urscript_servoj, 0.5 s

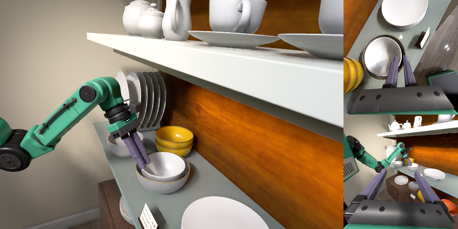R joints 14 38 -5 107 -58 78 -59, 388 -66 1173, 0 100 -7, 99 -1 -10, 80. L joints 21 25 19 107 29 -103 157, 507 424 1010, 53 -3 -84, -20 -97 -10, 13. Torso joints 807. Camera 719 -58 1351, -26 90 -34, 95 30 7
servoj([0.2425, 0.6627, -0.0857, 1.8633, -1.0097, 1.3551, -1.0273]) # right
rq_move(0) # right
servoj([0.3727, 0.4302, 0.3386, 1.8631, 0.5047, -1.7900, 2.7463]) # left
rq_move(215) # left
set_torso([0.807])

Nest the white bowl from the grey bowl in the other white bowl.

servoj([0.3656, 0.4186, 0.3212, 1.8208, 0.4887, -1.7354, 2.7363]) # left
